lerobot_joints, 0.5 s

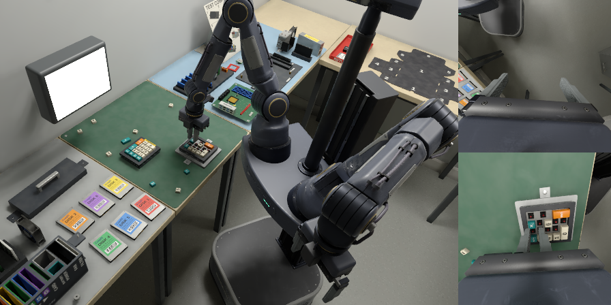R joints 5 19 -24 132 -27 23 -35, 293 -330 65, 0 0 -100, -52 85 0, 16. L joints 16 -5 -3 92 -19 87 -19, 326 412 358, 0 0 -100, 0 100 0, 110. Torso joints 549. Base. Camera 708 623 1054, -37 -60 -71, -90 42 11
{"right_j1.pos": 5.2, "right_j2.pos": 19.5, "right_j3.pos": -24.2, "right_j4.pos": 132.0, "right_j5.pos": -26.7, "right_j6.pos": 22.8, "right_j7.pos": -35.0, "right_grip.pos": 15, "left_j1.pos": 16.0, "left_j2.pos": -5.0, "left_j3.pos": -3.3, "left_j4.pos": 91.6, "left_j5.pos": -19.2, "left_j6.pos": 86.8, "left_j7.pos": -19.3, "left_grip.pos": 100, "t1.pos": 549.1, "forward.pos": 0.0, "left.pos": 0.0, "turn_left.pos": 0.0}

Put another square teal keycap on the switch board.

{"right_j1.pos": -13.7, "right_j2.pos": 27.7, "right_j3.pos": -23.9, "right_j4.pos": 128.0, "right_j5.pos": -21.1, "right_j6.pos": 25.3, "right_j7.pos": -12.1, "right_grip.pos": 27, "left_j1.pos": 16.0, "left_j2.pos": -5.0, "left_j3.pos": -3.3, "left_j4.pos": 91.7, "left_j5.pos": -19.2, "left_j6.pos": 86.7, "left_j7.pos": -19.2, "left_grip.pos": 100, "t1.pos": 549.3, "forward.pos": 0.0, "left.pos": 0.0, "turn_left.pos": 0.0}
